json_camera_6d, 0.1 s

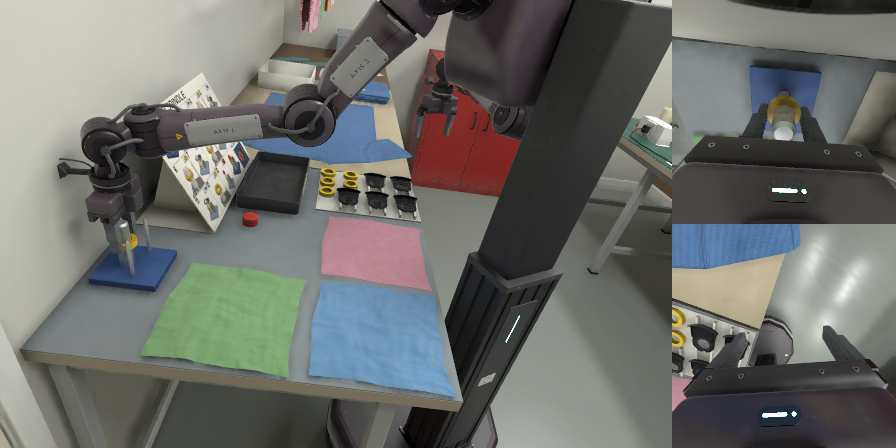R 317 -303 1371, -12 83 55, 90 -14 41, 110. L -424 30 826, -12 83 55, 5 -55 84, 45. Base. Camera 606, 12 -83 -55
{"right": {"position": [0.317, -0.303, 1.371], "rotation": [-0.416, -0.542, 0.731, 0.901, -0.138, 0.411], "gripper": 0.110}, "left": {"position": [-0.424, 0.030, 0.826], "rotation": [-0.992, -0.124, -0.026, 0.047, -0.547, 0.836], "gripper": 0.045}, "base": [0.000, 0.000, 0.000]}

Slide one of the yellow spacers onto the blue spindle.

{"right": {"position": [0.317, -0.303, 1.371], "rotation": [-0.416, -0.542, 0.730, 0.901, -0.137, 0.411], "gripper": 0.110}, "left": {"position": [-0.427, 0.047, 0.838], "rotation": [-0.992, -0.126, -0.028, 0.046, -0.546, 0.837], "gripper": 0.035}, "base": [0.000, 0.000, 0.000]}
